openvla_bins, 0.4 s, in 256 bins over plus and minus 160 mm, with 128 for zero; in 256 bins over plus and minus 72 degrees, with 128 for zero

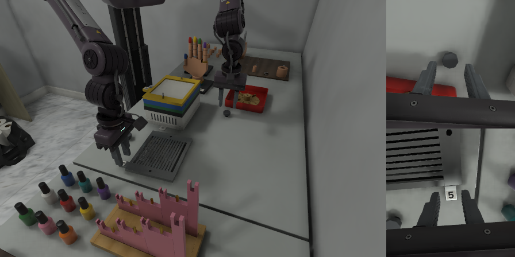R -206 82 639, 0 79 61, -29 59 -76, 32. L 132 -95 835, 0 79 61, -96 -16 21, 42. Base. Camera 495, 0 -79 -61

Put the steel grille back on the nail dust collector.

128 143 139 128 128 128 74 128 128 128 128 128 128 97 128 128 128
